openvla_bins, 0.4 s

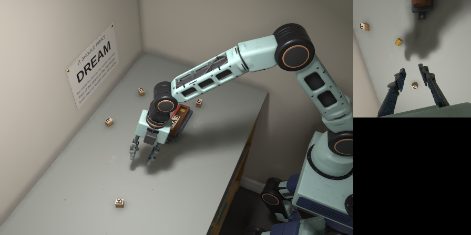R -114 127 1196, -30 65 70, 94 32 10, 44. Base. Camera 1916, 1 -65 -76

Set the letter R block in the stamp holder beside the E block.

90 176 92 97 134 91 82 128 128 128
